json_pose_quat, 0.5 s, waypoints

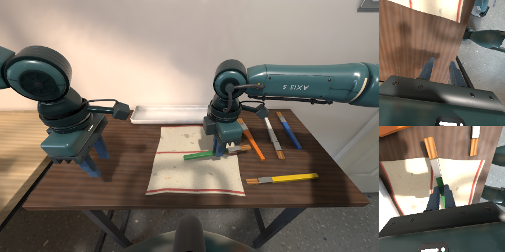R 405 -82 49, -1 -1 -100, -98 -20 1, 13. L 329 204 94, 0 0 -100, -100 2 0, 38. Base. Head 0 41. Camera 114 0 392, 75 0 -66, 0 -100 0
{"right": {"position": [0.405, -0.082, 0.049], "rotation": [0.006, 0.773, -0.634, -0.001], "gripper": 0.013}, "left": {"position": [0.329, 0.204, 0.094], "rotation": [0.003, -0.699, 0.715, 0.000], "gripper": 0.038}, "base": [0.000, 0.000, 0.000], "head": [0.000, 0.717]}

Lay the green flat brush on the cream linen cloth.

{"right": {"position": [0.400, -0.026, 0.048], "rotation": [0.004, 0.704, -0.710, -0.004], "gripper": 0.000}, "left": {"position": [0.328, 0.204, 0.094]}, "head": [0.001, 0.716]}
